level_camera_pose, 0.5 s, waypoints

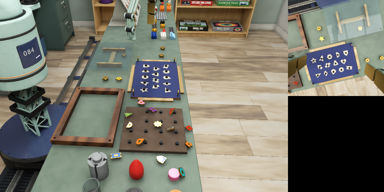R -8 385 968, 0 100 0, 42 0 91, 176. Base. Camera 589, 0 60 80, 100 0 0
R498596492500600500542500591176 B500500500

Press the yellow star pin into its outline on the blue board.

R498625492500600500542500591176
